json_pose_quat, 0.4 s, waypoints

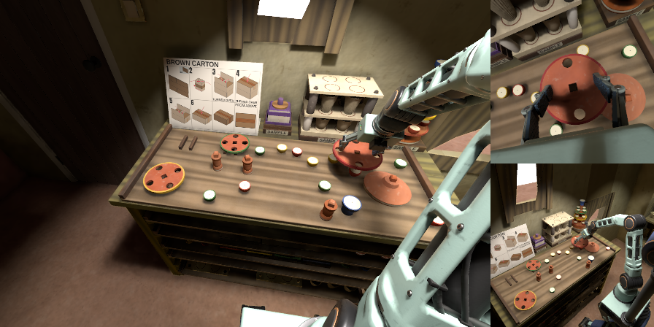R 595 -161 128, 50 -7 -86, -12 -99 1, 95. Base. Head 8 45. Camera 1 146 607, 70 10 -71, 14 -99 0
{"arm": {"position": [0.595, -0.161, 0.128], "rotation": [0.018, 0.964, -0.057, 0.260], "gripper": 0.095}, "base": [0.000, 0.000, 0.000], "head": [0.136, 0.786]}

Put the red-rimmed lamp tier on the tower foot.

{"arm": {"position": [0.539, -0.254, 0.133], "rotation": [0.025, 0.963, -0.080, 0.256], "gripper": 0.083}, "head": [0.137, 0.788]}
